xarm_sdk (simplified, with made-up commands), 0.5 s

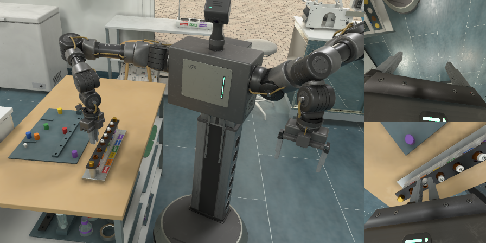R 377 -405 121, 1 -1 -100, -100 -5 -1, 15. L 436 437 384, 0 0 -100, 0 100 0, 110. Base. Camera 1307 474 990, -77 -37 -52, -46 89 4
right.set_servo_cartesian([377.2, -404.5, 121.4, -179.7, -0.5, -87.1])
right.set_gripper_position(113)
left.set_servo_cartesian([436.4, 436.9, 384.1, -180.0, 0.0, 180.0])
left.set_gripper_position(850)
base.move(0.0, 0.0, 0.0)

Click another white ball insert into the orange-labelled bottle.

right.set_servo_cartesian([382.4, -376.5, 115.6, -180.0, -0.1, -87.1])
right.set_gripper_position(59)
left.set_servo_cartesian([435.9, 436.3, 384.8, -179.9, 0.0, 180.0])
base.move(0.0, -0.1, 0.0)
